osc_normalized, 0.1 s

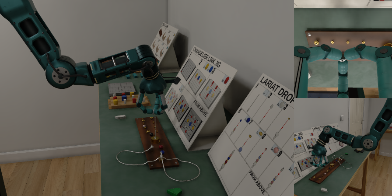R 524 76 62, 3 0 -100, -50 -87 -2, 7, tips 0 -11 136, 10 6 136, -11 6 136. Camera 344 -913 505, 14 92 -35, 99 -16 -2

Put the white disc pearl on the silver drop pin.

[-0.014, -0.120, 0.078, 0.003, -0.019, 0.000, 1.00, 0.000, 0.000, 0.000, 0.000, 0.000, 0.000, 0.000, 0.000, 0.000]
